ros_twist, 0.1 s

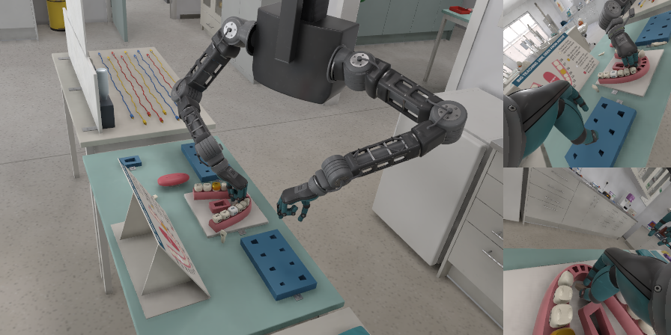R 314 -3 40, -1 5 -100, -22 97 5, 2, tips 15 34 125, 16 59 126, 7 44 74, -10 40 66. L 414 271 174, 1 0 -100, -50 86 0, 28, tips 15 -17 124, 15 -77 125, 6 -43 74, -10 -40 66. Base. Camera 1443 750 1082, -71 -44 -55, -58 81 9

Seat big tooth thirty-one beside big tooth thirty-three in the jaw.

right_twist: {linear: {x: -0.004, y: -0.002, z: -0.012}, angular: {x: 0.00, y: 0.00, z: 0.00}}
right_gripper: {position: 0.002}
right_thumb: {thumb_x: 0.000, thumb_y: 0.000, thumb_z: 0.000}
right_index: {index_x: 0.000, index_y: 0.000, index_z: 0.000}
right_middle: {middle_x: 0.000, middle_y: 0.000, middle_z: 0.000}
right_ring: {ring_x: 0.000, ring_y: 0.000, ring_z: 0.000}
left_twist: {linear: {x: 0.000, y: 0.000, z: 0.000}, angular: {x: 0.00, y: 0.00, z: 0.00}}
left_gripper: {position: 0.028}
left_thumb: {thumb_x: 0.000, thumb_y: 0.000, thumb_z: 0.000}
left_index: {index_x: 0.000, index_y: 0.000, index_z: 0.000}
left_middle: {middle_x: 0.000, middle_y: 0.000, middle_z: 0.000}
left_ring: {ring_x: 0.000, ring_y: 0.000, ring_z: 0.000}
cmd_vel: {linear: {x: 0.000, y: 0.000}, angular: {z: 0.00}}
